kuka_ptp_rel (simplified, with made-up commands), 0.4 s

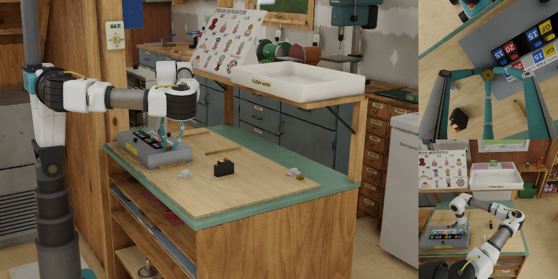R joints 87 43 -81 111 -92 97 -142, 439 -104 960, 0 0 -100, 87 50 0, 25, tips 0 -19 199, 16 10 200, -17 9 199. Torso joints 347. Base. Camera -300 -1802 1558, 46 84 -30, 88 -48 -1

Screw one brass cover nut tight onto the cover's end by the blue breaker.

PTP_REL {A1 -0.18, A2 -0.02, A3 0.28, A4 -0.07, A5 -0.01, A6 0.15, A7 -8.53}
GRIP(8.0)
SET_thumb({thumb_x 0.0, thumb_y 8.8, thumb_z -2.9})
SET_index({index_x -12.2, index_y -7.9, index_z -5.2})
SET_middle({middle_x 12.4, middle_y -7.2, middle_z -4.3})
